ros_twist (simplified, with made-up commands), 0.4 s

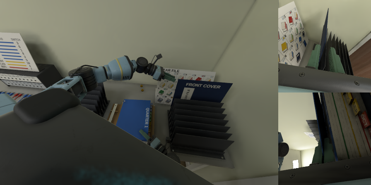R 325 153 96, 30 95 -7, 4 -8 -100, 2. L 621 105 317, 30 -90 -32, -91 -37 18, 21. Base. Head 30 45. Camera 101 41 682, 61 35 -71, 50 -87 0

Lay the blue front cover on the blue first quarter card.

right_twist: {linear: {x: 0.001, y: -0.001, z: 0.002}, angular: {x: 0.00, y: 0.00, z: 0.00}}
right_gripper: {position: 0.014}
left_twist: {linear: {x: 0.028, y: -0.087, z: -0.032}, angular: {x: 0.00, y: 0.00, z: 0.00}}
left_gripper: {position: 0.021}
cmd_vel: {linear: {x: 0.000, y: 0.000}, angular: {z: 0.000}}
head: {pan: 0.00, tilt: 0.00}
